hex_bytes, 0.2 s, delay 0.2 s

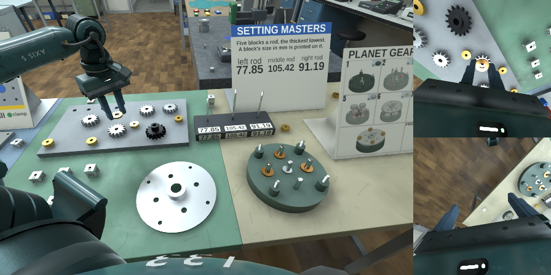R 430 110 74, 0 100 0, -86 0 51, 110. L -259 333 460, 0 100 -1, -66 -1 -75, 28. Base. Head 30 43. Camera 444, 0 69 73, 100 0 0

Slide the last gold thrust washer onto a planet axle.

800800800800800800000A69736809800800800D32800800800800800
